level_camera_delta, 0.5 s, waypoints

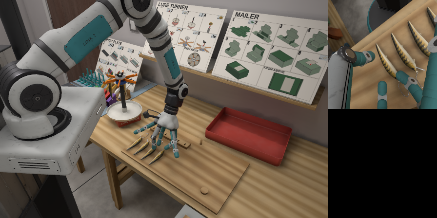R -26 665 710, -31 87 -39, 54 50 68, 52, tips 0 -34 147, 113 -37 129, 20 28 147, -20 28 146, -112 -37 130. Base. Camera 1561, 0 56 83, 100 1 0

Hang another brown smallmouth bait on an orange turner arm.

R494539492500498500501t500500500i501501500m500500500r500500500l499499499 B500500500
